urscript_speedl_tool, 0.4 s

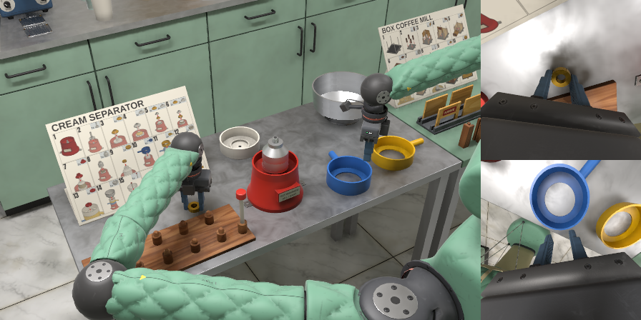R 340 914 1229, 0 100 0, 35 0 94, 32. L -171 1032 1154, 0 100 0, 99 0 -10, 35. Base. Camera 1046, -2 60 80, 100 3 0

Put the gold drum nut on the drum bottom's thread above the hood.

speedl(in_tool([0.000, 0.000, 0.000, 0.00, 0.00, 0.00]), a=5) # right
rq_move(182) # right
speedl(in_tool([0.009, 0.024, -0.136, -0.01, 0.00, -0.40]), a=5) # left
rq_move(255) # left
set_base([0.000, 0.000, 0.000])
